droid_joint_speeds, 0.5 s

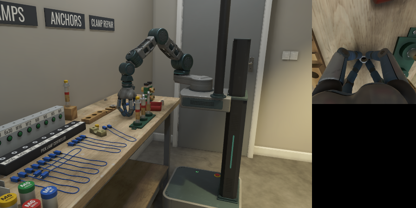R joints 26 -83 45 91 0 44 -80, 445 296 19, 0 0 -100, -74 68 0, 20, tips 0 -20 156, 20 0 157, 0 19 157, -20 0 157. Torso joints 589. Base. Camera -161 1585 452, 30 -92 -26, -95 -32 1

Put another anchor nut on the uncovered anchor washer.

[-0.01, -0.01, -0.16, 0.02, 0.00, 0.14, -0.11, 0.96, 0.000, 0.000, 0.000, 0.000, 0.000, 0.000, 0.000, 0.000, 0.000, 0.000, 0.000, 0.000, 0.000, 0.000, 0.000, 0.000]
